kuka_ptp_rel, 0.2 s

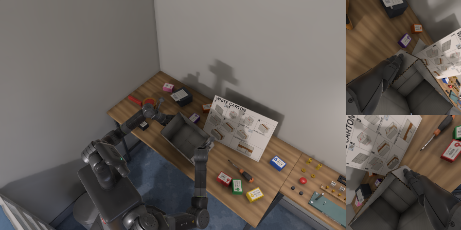R joints 48 13 -41 94 42 -76 125, 553 55 993, 17 92 -34, 54 -38 -75, 31, tips 55 104 74, 27 145 95, 4 156 100, -18 146 93, -40 124 84. L joints 29 35 -8 104 58 -81 108, 536 211 996, 31 -90 -31, -48 -43 76, 30, tips 55 -104 74, 27 -144 97, 4 -154 101, -18 -145 97, -40 -122 86. Torso joints 324. Base. Camera -23 -523 2273, 36 51 -78, 79 -61 -3

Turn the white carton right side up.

R: PTP_REL {A1 5.38, A2 -1.37, A3 -0.95, A4 -12.01, A5 9.06, A6 -3.60, A7 -3.20}
R: GRIP(28.2)
R: SET_index({index_x -0.2, index_y -1.2, index_z 0.9})
R: SET_ring({ring_x 0.1, ring_y -0.8, ring_z 2.7})
R: SET_little({little_x -0.1, little_y -0.4, little_z 1.1})
L: PTP_REL {A1 5.60, A2 -2.27, A3 -3.53, A4 -7.72, A5 1.06, A6 -6.11, A7 4.09}
L: GRIP(14.2)
L: SET_middle({middle_x 0.0, middle_y 1.8, middle_z 1.5})
L: SET_ring({ring_x -0.1, ring_y 0.7, ring_z 1.5})
